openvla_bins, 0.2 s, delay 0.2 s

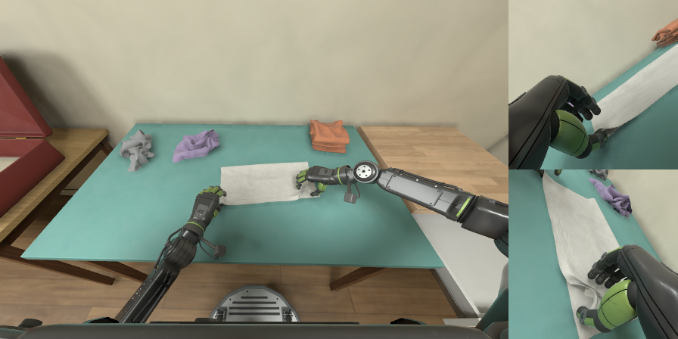R 204 80 665, -18 58 79, -85 -50 17, 43, tips 15 18 124, 21 75 125, 4 76 125, -13 76 122, -27 78 109. L -120 112 630, 22 -4 97, -17 98 8, 24, tips 15 -27 124, 21 -66 125, 4 -66 125, -13 -66 121, -28 -68 109. Base. Head 0 48. Camera 1370, 0 -67 -74

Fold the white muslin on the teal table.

129 128 128 128 129 127 114 128 128 128 128 128 128 128 128 128 128 128 128 128 128 128 128 129 126 128 128 128 70 128 127 128 128 128 128 128 128 128 128 128 128 128 128 128 128 128 128 128 128
